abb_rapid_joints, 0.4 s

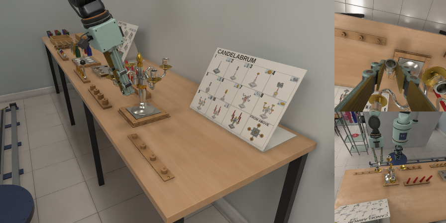R joints 35 43 115 50 13 93, 695 -398 189, 29 1 -96, -6 100 -1, 30. Torso joints 220. Base. Camera 420 -1202 507, 43 78 -45, 87 -49 -2
MoveAbsJ [35.2,43.1,114.8,49.8,13.1,93.3], vmax, fine, tool0;
g_MoveTo 29.6;
Set_torso [219.8];
Set_base [0.0,0.0,0.0];

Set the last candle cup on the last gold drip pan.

MoveAbsJ [33.0,40.3,114.8,15.2,18.8,124.7], vmax, fine, tool0;
g_MoveTo 0.0;
